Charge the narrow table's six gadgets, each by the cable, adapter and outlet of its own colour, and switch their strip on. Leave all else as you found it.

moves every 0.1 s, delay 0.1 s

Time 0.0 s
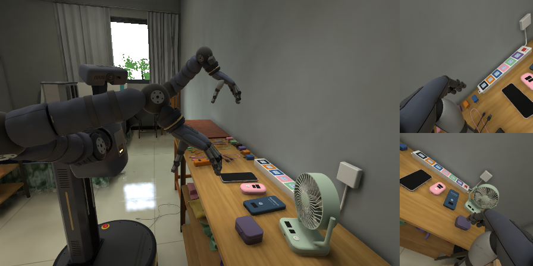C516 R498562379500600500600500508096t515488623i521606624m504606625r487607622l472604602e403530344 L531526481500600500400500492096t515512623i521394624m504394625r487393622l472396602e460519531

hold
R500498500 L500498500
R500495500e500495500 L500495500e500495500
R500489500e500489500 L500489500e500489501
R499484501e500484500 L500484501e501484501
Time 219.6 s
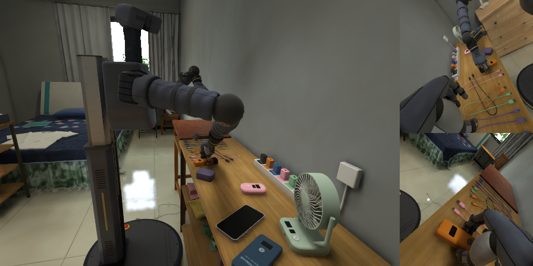C516 R512605489502600504467497594032t515522625i524569626m506569625r490540566l479539560e521522394 L501541563500600500452500588028t515483624i515424625m507457574r490460566l479461560e437544610

Rt503532489i498484495m499486495
Rr500500497l501500497
Ri498483495m499486495r500500497
Rl501500497
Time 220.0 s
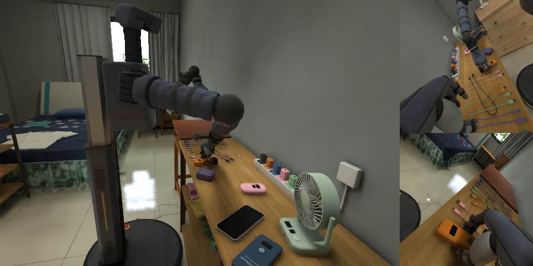C516 R512605489502600504467497594028t515525624i524568625m506568625r490540563l479539557e520522394 L501541563500600500452500588028t515483624i515424625m507457574r490460566l479461560e437544610

Rm500486495r500500497l500500498
R500497500
R500492500r500501497l500500498
R500486500
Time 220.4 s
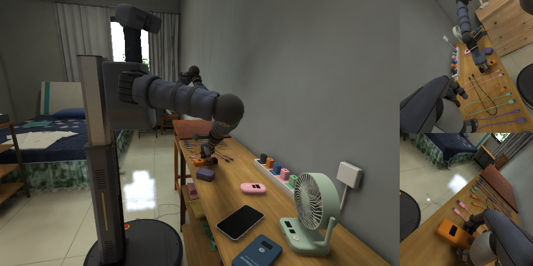C516 R512604489502600504467497594028t515525624i524567625m506568625r490540560l479539554e521522394 L501541563500600500452500588028t515483624i515424625m507457574r490460566l479461560e437544610

R500480500e500487497
R500482500r500501498l500501499e500488498
R500490500e500494500
Re500499500
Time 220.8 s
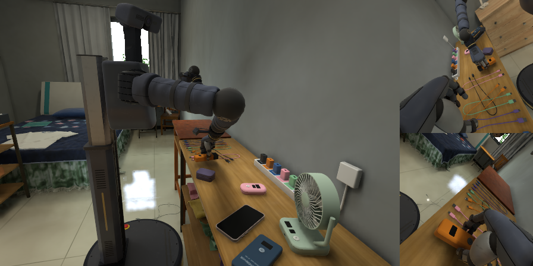C516 R512597489502600504467497594028t515525624i524567625m506568625r490541558l479539552e520518392 L501541563500600500452500588028t515483624i515424625m507457574r490460566l479461560e437543610

R500500500r499501499l500501499
hold
hold
R501491498500501500500
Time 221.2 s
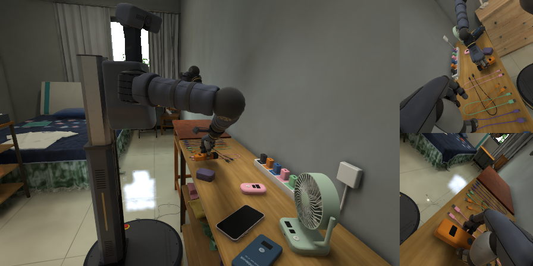C516 R512597489502600504467497594028t515525624i524567625m506568625r490542556l478541551e520518392 L501541563500600500452500588028t515483624i515424625m507457574r490460566l479461560e437543610

R504485496500504500500
R508486491500510500500
R511493486500515501500
R515497483500519501500
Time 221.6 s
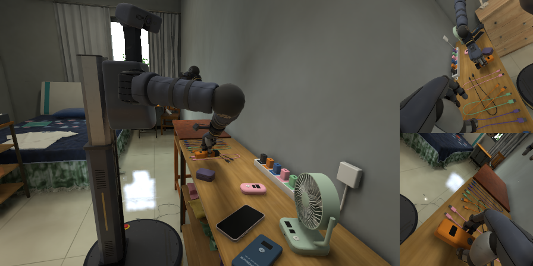C516 R514592486502600504477497597028t515525624i524567625m506568625r490542556l478541551e518514387 L501541564500600500452500588028t515483624i515424625m507457574r490460566l479461560e437543610

R516500482500520501500
R515500482500519501500
R514500482500519501500
R515500482500520501500
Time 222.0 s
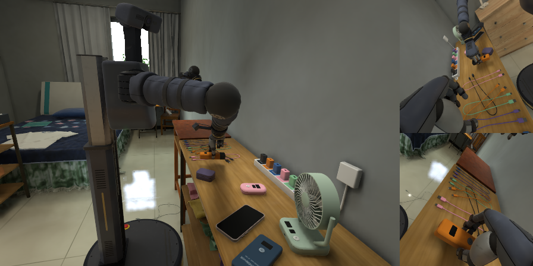C516 R520592479501600503502497600028t515525624i524567625m506568625r490542556l478541551e514514380 L501541563500600500452500588028t515483624i515424625m507457574r490460566l479461560e437543610

R514500481500520500500
R513500480500520500500e486504484
R512500480500520501500e486503484
R511500480500519501500e485507485
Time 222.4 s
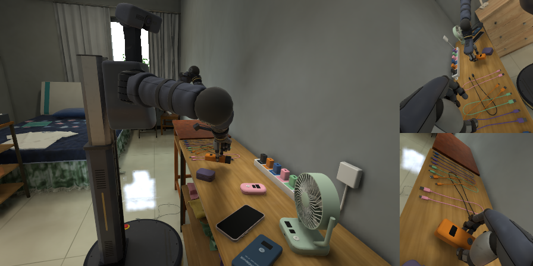C516 R527592470502600503534496594028t515525624i524567625m506568625r490542556l478541551e507517371 L501541563500600500452500588028t515483624i515424625m507457574r490460566l479461560e437543610

R511501479500519501500e485507486
R510501479500520501500
R509500479499520500500
R508500478499519500500
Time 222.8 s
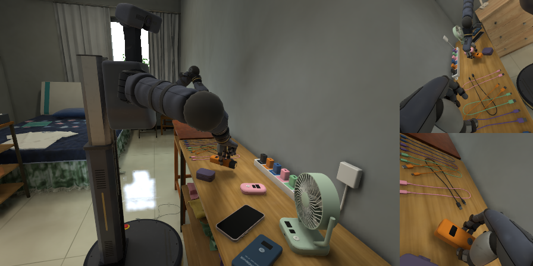C516 R531593461501600503560497580028t515525624i524567625m506568625r490542556l478541551e500520365 L501541563500600500452500588028t515483624i515424625m507457574r490460566l479461560e437543610

R507500478500519501500
R506500477500520501500
R505500477500520500500
R504500477500519500500t504530490r500501500l500501500
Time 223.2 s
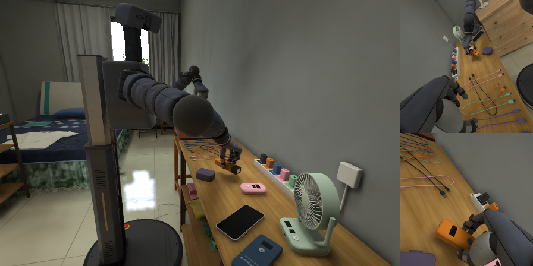C516 R535593451501600502581498559028t515525624i524567625m506568625r490542556l478541551e494521360 L501541563500600500452500588028t515483624i515424625m507457574r490460566l479461560e437543610

R503500477499519501500
R501500477499520501500
R500500477500520500500
R499500476500519500500
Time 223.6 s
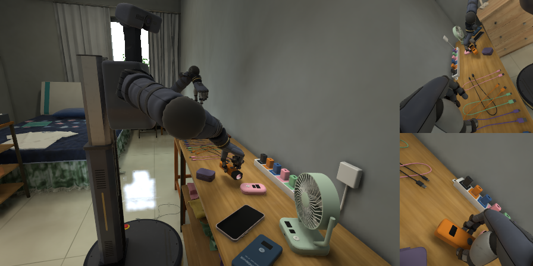C516 R536593443500600502593499537028t515525624i524567625m506568625r490543556l478542551e491522358 L501541563500600500452500588028t515483624i515424625m507457574r490460566l479461560e437543610

R498501477500519501500
R497500477499519501500
R496500477499519500500
R495500477499520500500e495496496
